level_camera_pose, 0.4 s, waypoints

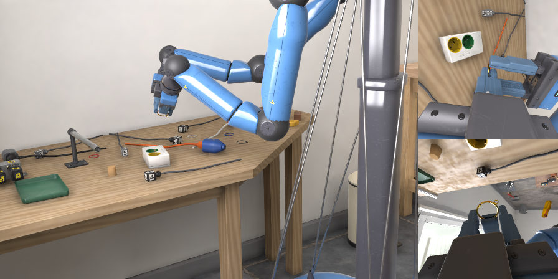R -168 379 1771, -8 68 -73, 96 26 13, 37. L -164 374 1751, -27 69 67, 9 -68 73, 2. Base. Camera 573, -1 27 96, 100 5 0
R458595693492568427596526513037 L459593688473569567509432573002 B500500500

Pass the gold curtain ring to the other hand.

R458595693492569428596526514054 L459593688473569568509432573000 B500500499
